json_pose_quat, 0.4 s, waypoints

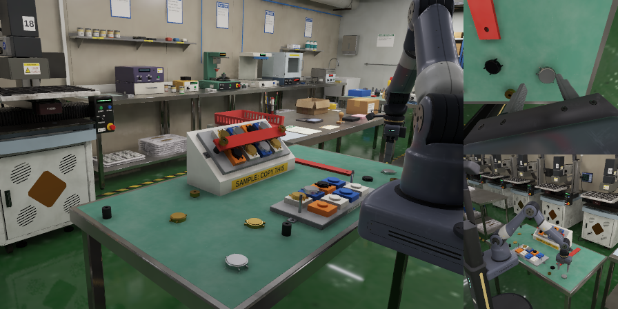R 321 -432 66, 0 0 -100, 30 -95 0, 62. Base. Camera -129 871 404, 66 -70 -27, -72 -69 3
{"arm": {"position": [0.321, -0.432, 0.066], "rotation": [0.000, -0.988, -0.154, 0.002], "gripper": 0.062}, "base": [0.000, 0.000, 0.000]}

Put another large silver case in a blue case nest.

{"arm": {"position": [0.317, -0.448, 0.050], "rotation": [-0.001, -0.969, -0.245, 0.000]}}
